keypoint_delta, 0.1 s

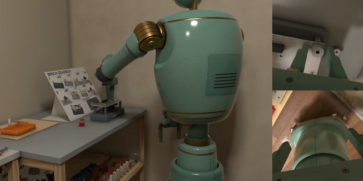R 190 519 1569, 0 100 0, 88 0 47, 110. L -155 300 1690, 0 100 0, 42 0 91, 34. Base. Camera 1202, 0 15 99, 100 0 0

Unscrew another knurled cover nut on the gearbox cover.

R500500500 L501500500520501483478501518 B500500500
